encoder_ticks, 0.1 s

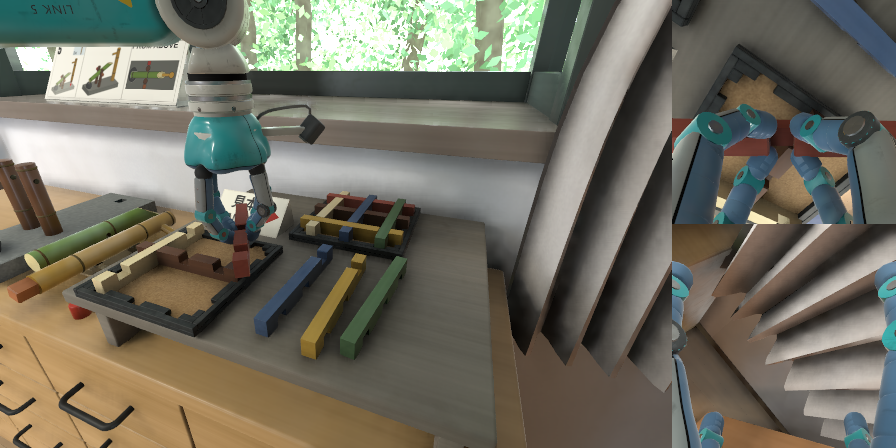R joints 8 -3 4 138 10 -88 81, 456 -246 180, 78 18 -59, 20 -98 -4, 126, tips 0 -73 123, 72 0 123, 0 72 123, -72 0 123. L joints 66 56 -61 108 -100 90 -40, 452 226 151, 0 -1 -100, -23 -97 1, 16, tips 0 14 122, 15 0 122, 0 -15 123, -16 0 122. Torso joints 316. Base. Camera 167 26 316, 86 26 -44, 29 -96 0
2138,2018,2094,3622,2161,1043,2975,126,0,-73,123,72,0,123,0,72,123,-72,0,123,2804,2682,1356,3275,907,3075,1595,16,0,14,122,15,0,122,0,-15,123,-16,0,122,316,0,0,2048

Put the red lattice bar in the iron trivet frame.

2138,2018,2094,3622,2161,1043,2975,126,0,-73,123,72,0,123,0,72,123,-72,0,123,2782,2710,1379,3253,904,3074,1805,2,0,-5,110,-13,0,102,0,13,102,13,0,102,316,0,0,2048
